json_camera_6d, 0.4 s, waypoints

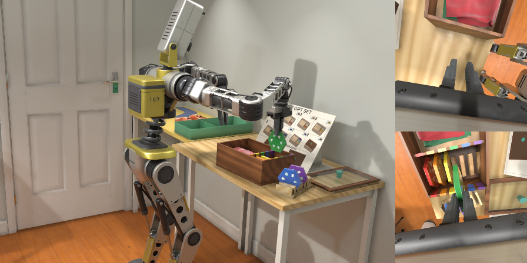R 347 3 1938, -3 97 24, 79 -13 60, 9. L 129 -44 2215, 10 99 3, -82 10 -57, 18. Base. Camera 686, 4 -97 -25
{"right": {"position": [0.347, 0.003, 1.938], "rotation": [-0.613, -0.210, 0.762, 0.790, -0.127, 0.600], "gripper": 0.009}, "left": {"position": [0.129, -0.044, 2.215], "rotation": [0.565, -0.032, -0.824, -0.819, 0.102, -0.565], "gripper": 0.018}, "base": [0.000, 0.000, 0.000]}

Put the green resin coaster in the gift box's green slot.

{"right": {"position": [0.331, 0.001, 1.956], "rotation": [-0.577, -0.223, 0.785, 0.816, -0.112, 0.568], "gripper": 0.000}, "left": {"position": [0.129, -0.044, 2.215], "rotation": [0.565, -0.032, -0.824, -0.818, 0.103, -0.565], "gripper": 0.018}, "base": [0.000, 0.000, 0.000]}
